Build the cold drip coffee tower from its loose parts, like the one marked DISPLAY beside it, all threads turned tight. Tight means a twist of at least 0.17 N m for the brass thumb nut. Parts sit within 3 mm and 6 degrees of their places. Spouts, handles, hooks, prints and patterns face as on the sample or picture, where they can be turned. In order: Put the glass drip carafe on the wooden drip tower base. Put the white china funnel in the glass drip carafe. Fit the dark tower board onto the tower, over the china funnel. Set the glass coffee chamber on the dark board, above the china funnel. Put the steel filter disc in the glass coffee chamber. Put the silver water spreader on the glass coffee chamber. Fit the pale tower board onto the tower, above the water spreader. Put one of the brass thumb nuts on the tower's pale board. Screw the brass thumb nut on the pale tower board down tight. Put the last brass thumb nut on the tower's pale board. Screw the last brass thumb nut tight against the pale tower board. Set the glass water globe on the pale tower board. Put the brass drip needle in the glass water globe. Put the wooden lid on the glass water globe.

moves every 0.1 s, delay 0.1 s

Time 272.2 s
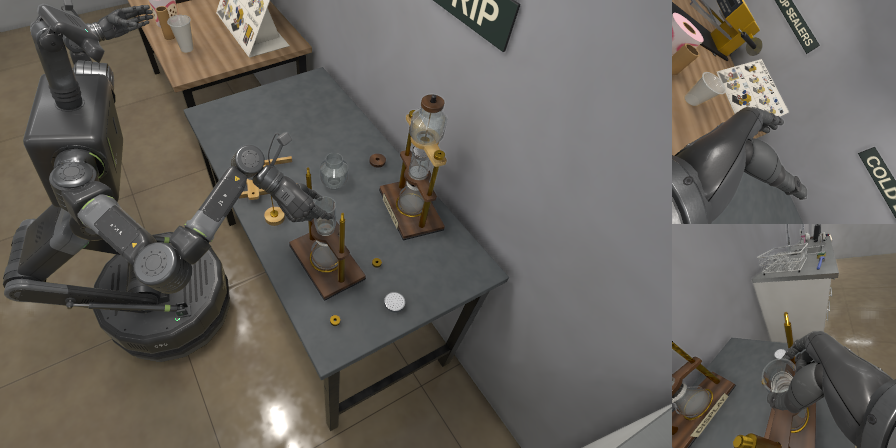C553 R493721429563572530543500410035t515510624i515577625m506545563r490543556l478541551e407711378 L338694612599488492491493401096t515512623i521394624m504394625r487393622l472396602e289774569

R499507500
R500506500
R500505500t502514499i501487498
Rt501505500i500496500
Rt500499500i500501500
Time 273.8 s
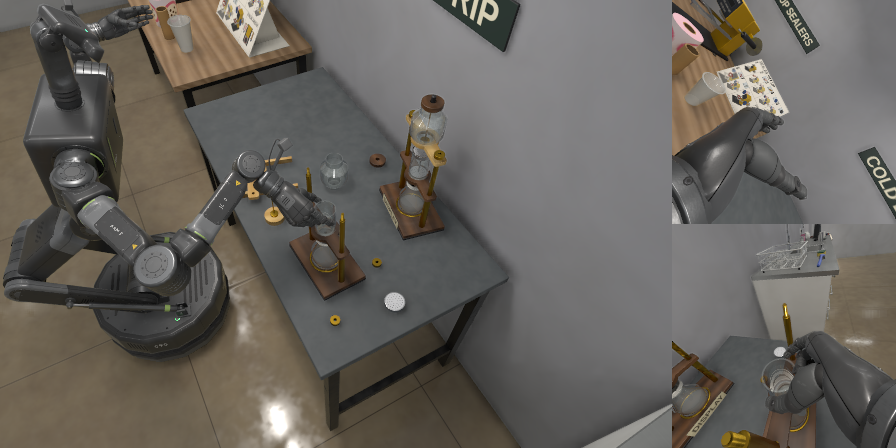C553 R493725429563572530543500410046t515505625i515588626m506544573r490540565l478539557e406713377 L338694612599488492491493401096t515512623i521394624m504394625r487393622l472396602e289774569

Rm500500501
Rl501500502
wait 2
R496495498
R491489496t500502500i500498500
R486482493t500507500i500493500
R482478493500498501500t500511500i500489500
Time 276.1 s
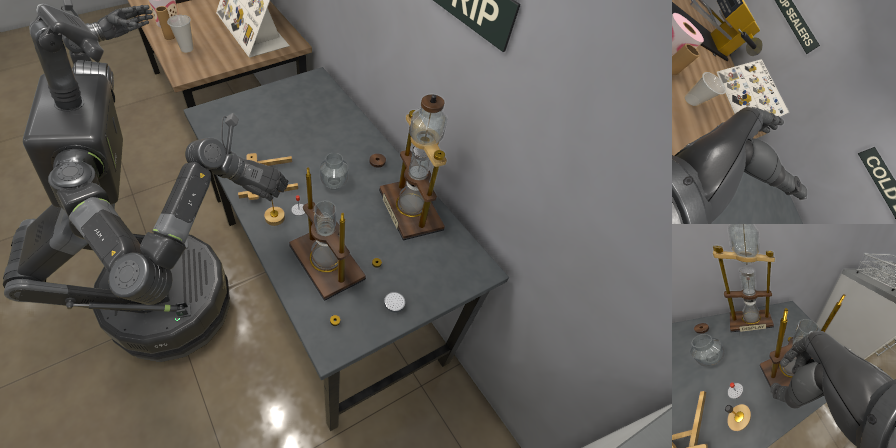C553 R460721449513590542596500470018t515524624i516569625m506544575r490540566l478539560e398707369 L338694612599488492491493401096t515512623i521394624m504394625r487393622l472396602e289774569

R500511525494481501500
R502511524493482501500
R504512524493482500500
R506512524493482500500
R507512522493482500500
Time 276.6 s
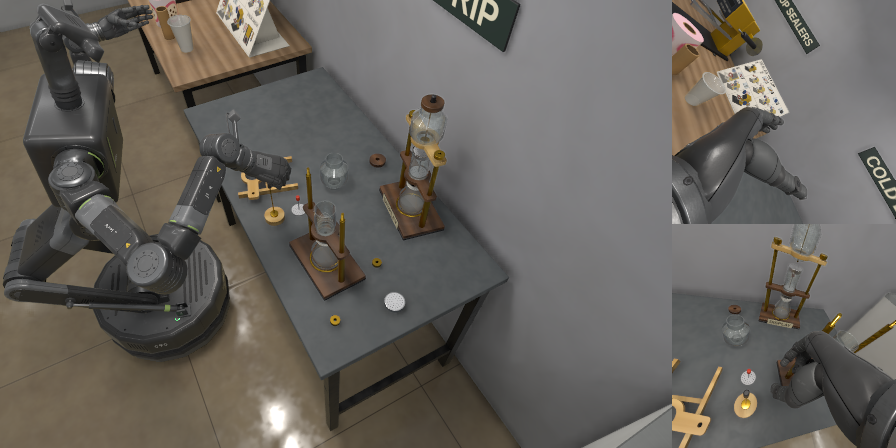C553 R460727462499595533600500502018t515524624i516569625m506544575r490540566l478539560e405708375 L338694612599488492491493401096t515512623i521394624m504394625r487393622l472396602e289774569

R508511521494482499500
R509512519494482498500
R510513518494481498500
R510514516494482498500
R510515515494482497500
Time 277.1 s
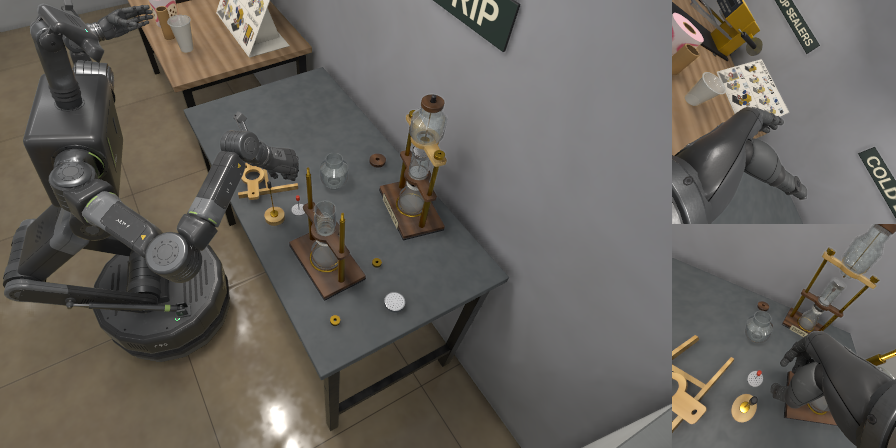C553 R464734471492598520594500534018t515524624i516569625m506544575r490540566l478539560e411710384 L338694612599488492491493401096t515512623i521394624m504394625r487393622l472396602e289774569

R509516513494482497500
R509518512494481497500
R509519511495481496500
R508521509495482496500e504505509
R506523507496482496500e503506507
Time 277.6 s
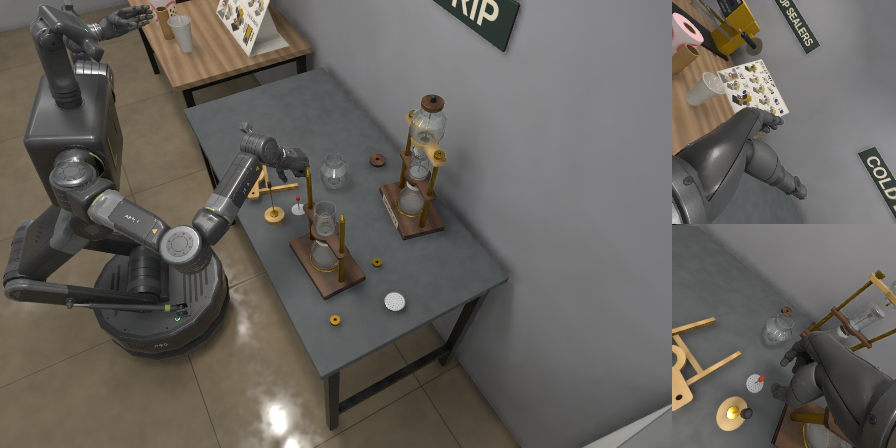C553 R469743477493599508578500562018t515524624i516569625m506544575r490540566l478539560e416713391 L338694613599488492491493401096t515512623i521394624m504394625r487393622l472396602e289774569

R504526506496482495500
R503527506497483495500
R502521504497487496500
R500515502498491498500
R500507501
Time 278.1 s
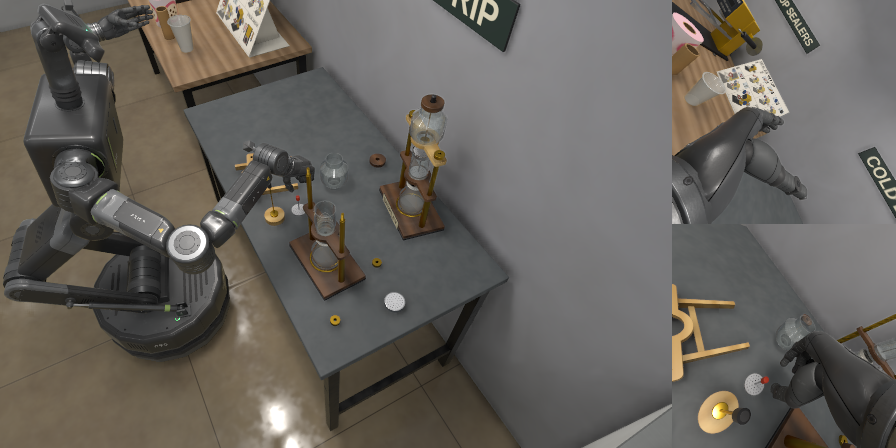C553 R471755480499600500559501581018t515524624i516569625m506544575r490540566l478539560e417718394 L338694613599488492491493401096t515512623i521394624m504394625r487393622l472396602e289774569

hold
R500499499
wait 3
R500504499
R500509499
R500516499
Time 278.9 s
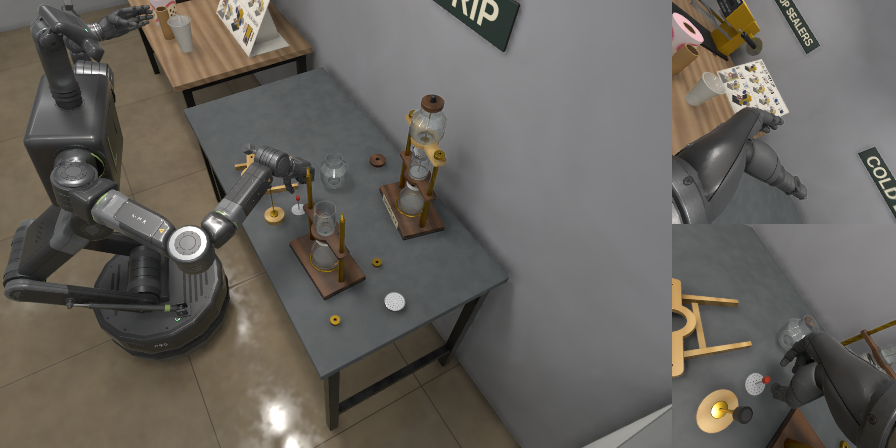C553 R470757480500600500557500582018t515524624i516569625m506544575r490540566l478539560e417719395 L338694613599488492491493401096t515512623i521394624m504394625r487393622l472396602e289774569

R500519499501500499500
R500520499
R500518499
R500514499
R499511500
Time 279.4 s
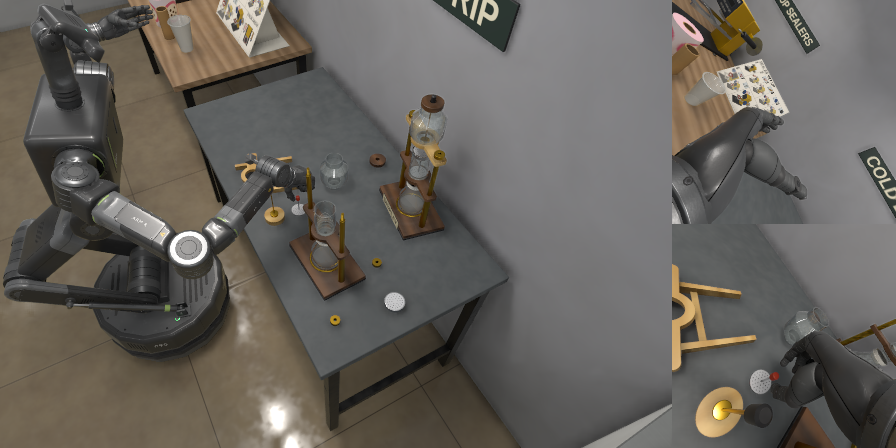C553 R471766480500600500557499582018t515524624i516569625m506544575r490540566l478539560e415723394 L338694612599488492491493401096t515512623i521394624m504394625r487393622l472396602e289774569

hold
R500502500
hold
Rt500505500i499496500
hold
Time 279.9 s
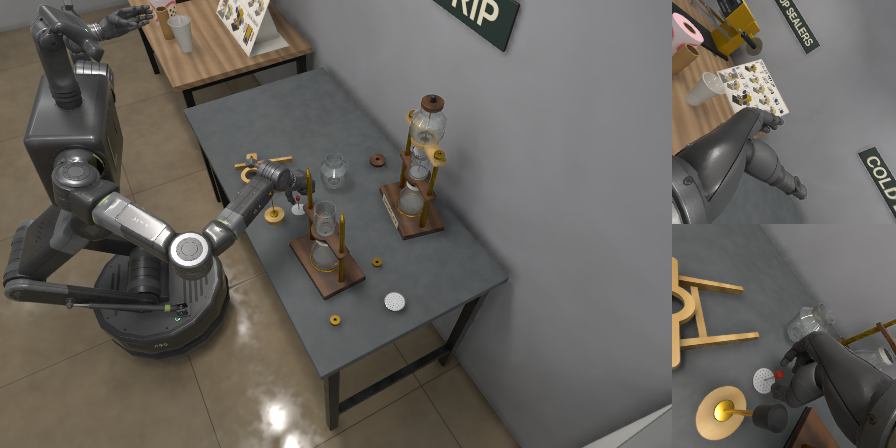C553 R471769480500600500557499582018t515524624i516569625m506544575r490540566l478539560e415724394 L338694613599488492491493401096t515512623i521394624m504394625r487393622l472396602e289774569

Rt500505500i500495500
Rt500504500i500495500
Rt500504500i501495500
Rt500504500i501495500
R500499499t500504500i501495500
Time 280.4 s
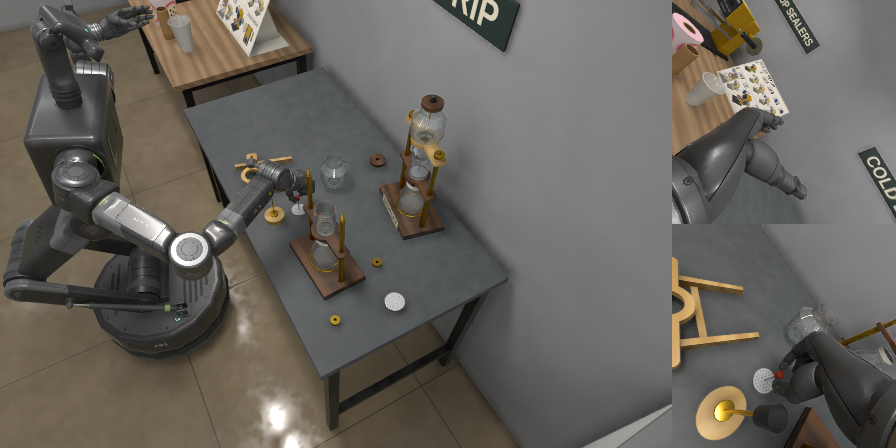C553 R471769480500600500557499582007t515531624i516562626m506543575r490540566l478539560e415724394 L338694613599488492491493401096t515512623i521394624m504394625r487393622l472396602e289774569

Rt500504500i500495500
Rt500504500i500495500
Rt500502499i500497499
Rt500506498i501493497m500500498r500500498l501500498
Rt500507498i501493497m500500497r500500497
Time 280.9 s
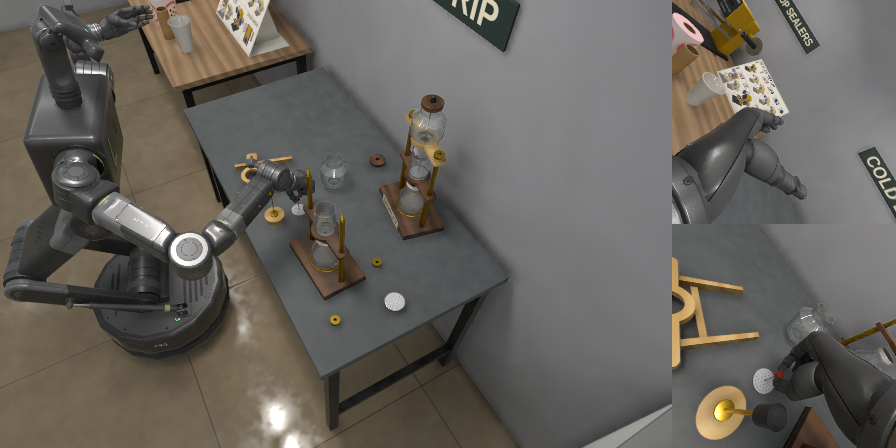C553 R471769480500600500557499582002t515533625i516558626m506544575r490540566l478539560e415724394 L338694613599488492491493401096t515512623i521394624m504394625r487393622l472396602e289774569

Rt500508498i501493498r500500497l501500497
Rt501508498m500500497r500500497
Rm500500497r500500497l501500497
Rm500500497r500500497
hold
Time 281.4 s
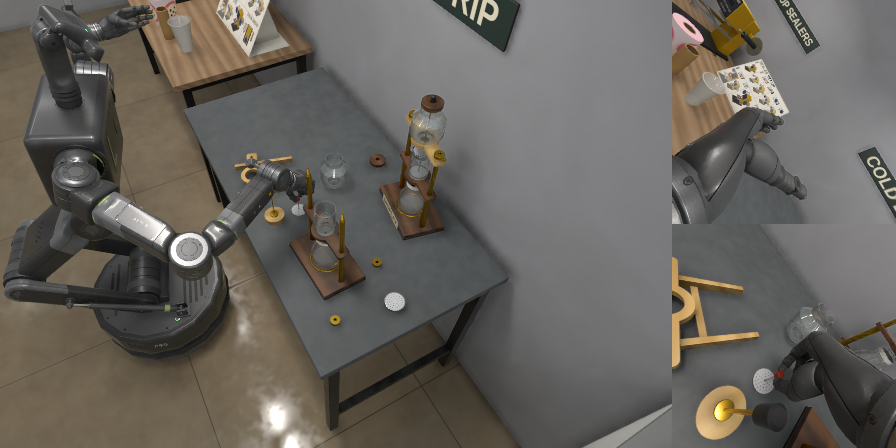C553 R471769480500600500557499582002t515534624i516557626m506544570r490540561l479539555e415724394 L338694613599488492491493401096t515512623i521394624m504394625r487393622l472396602e289774569

R500498500m500500497r500501497l500501498
R500493500
R500485499
R499475498m500500497r499501499l500501499e502486498
R499466495
R499457490
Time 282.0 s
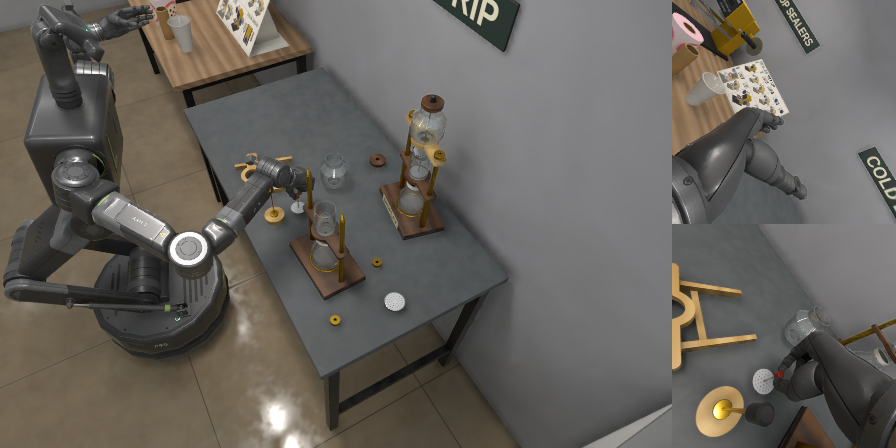C553 R471764480500600500557499582002t515534624i516557626m506544566r490541558l479540553e415722394 L338694613599488492491493401096t515512623i521394624m504394625r487393622l472396602e289774569

R498452485
R497446482500501500500
R496445480500502500500
R494446479
R492447478500502500500e495476488
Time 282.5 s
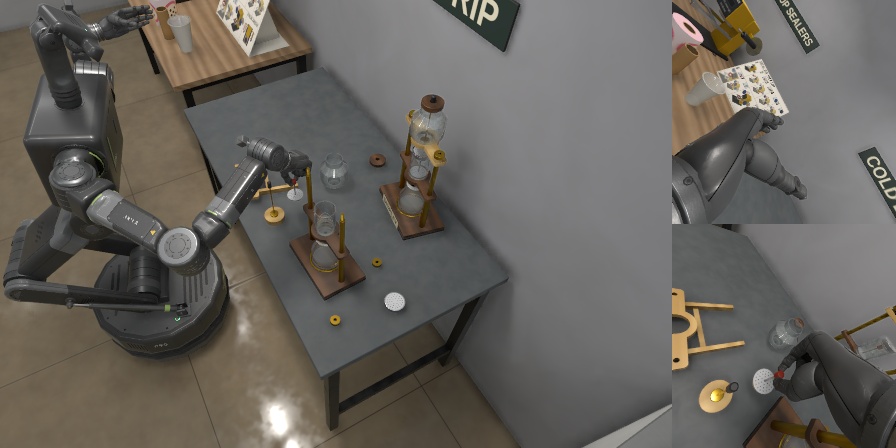C553 R469740472501600501558499581002t515534624i516557626m506544565r490541558l478541552e415712389 L338694612599488492491493401096t515512623i521394624m504394625r487393622l472396602e289774568

R491448475500502500500e493476487
R491451472500503501500e492478487
R491454469500503501500
R493458465500503500500
R499461461500503500500
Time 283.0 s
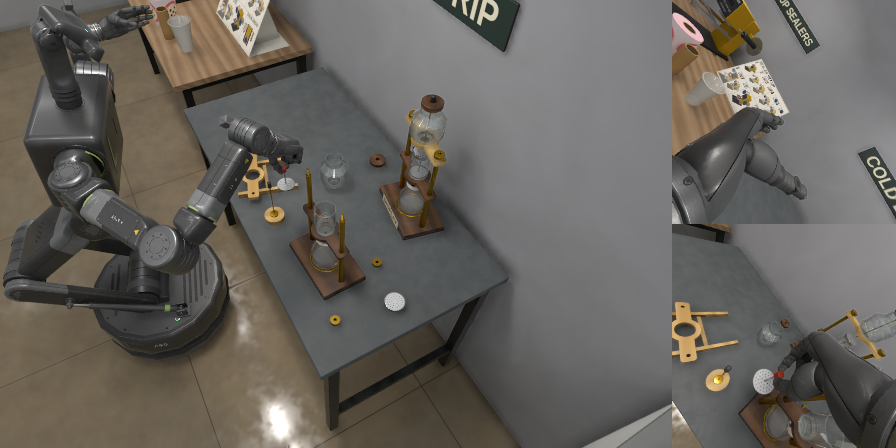C553 R465716460501600501561499579002t515534624i516557626m506544565r490541558l478541552e411701383 L338694612599488492491493401096t515512623i521394624m504394625r487393622l472396602e289774569

R506466458500504500500
R515471458500504500500
R524475460500503500500
R532483465500503501500
R537490472500503500500e508489512
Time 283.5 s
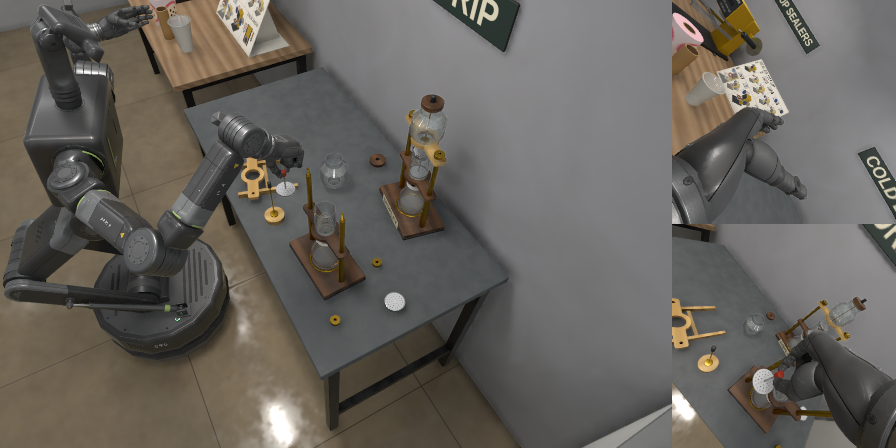C553 R470699439501600501566498575002t515534624i516557626m506544565r490541558l478541552e407696378 L338694612599488492491493401096t515512623i521394624m504394625r487393622l472396602e289774569

R538499480499503500500e508491514
R536505487499502499500
R531511494499502499500
R525514498
R518513501
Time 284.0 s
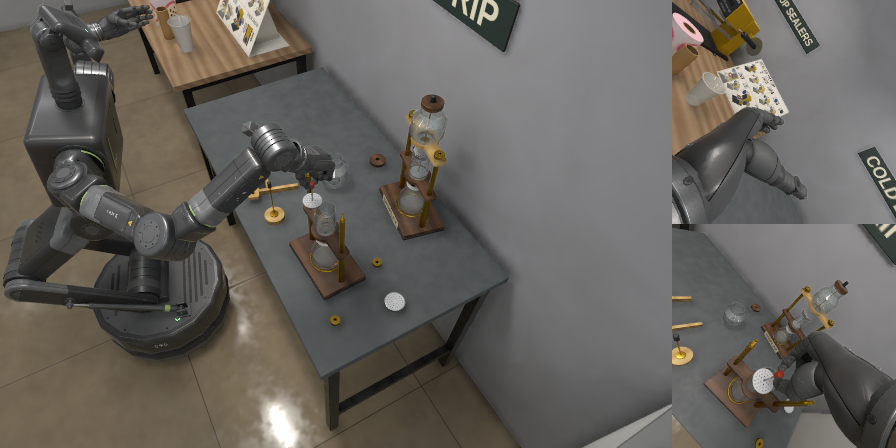C553 R487699429500600501569499572002t515534624i516557626m506544565r490541558l478541552e412692386 L338694612599488492491493401096t515512623i521394624m504394625r487393622l472396602e289774569

R512509502500501500500
R506505502
R502501501
R500499500500500499500
hold
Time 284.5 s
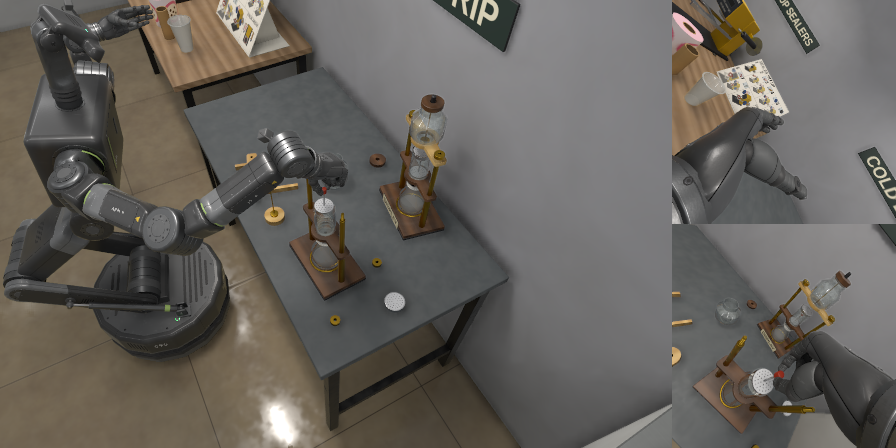C553 R493704430500600501570499571002t515534624i516557626m506544565r490541558l478541552e415693389 L338694612599488492491493401096t515512623i521394624m504394625r487393622l472396602e289774569

hold
R500501500501500500500
R500504501
R500507500501500499500
R499507500501500499500
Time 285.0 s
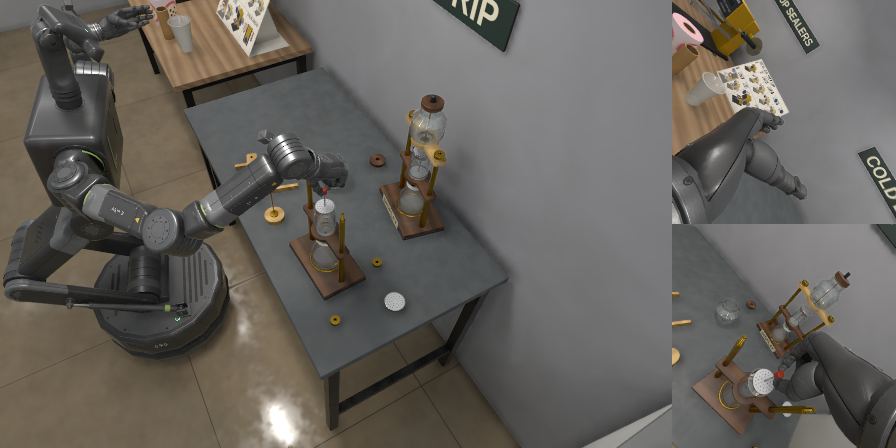C553 R494705430501600502570498571002t515534624i516557626m506544565r490541558l478541552e414694389 L338694612599488492491493401096t515512623i521394624m504394625r487393622l472396602e289774569

R499507500
R500506500
hold
hold
hold
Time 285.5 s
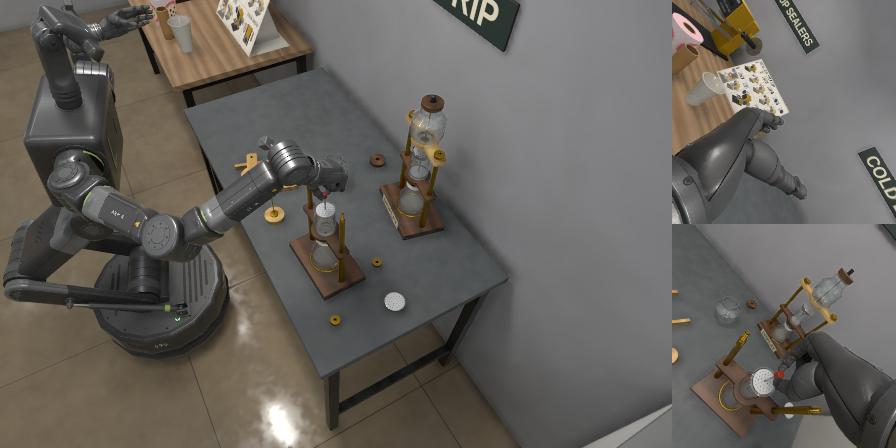C553 R494708430502600503570497571002t515534624i516557626m506544565r490541558l478541552e414696387 L338694612599488492491493401096t515512623i521394624m504394625r487393622l472396602e289774569

R499504500
R499510500
R499515500
R500516500
R499517500
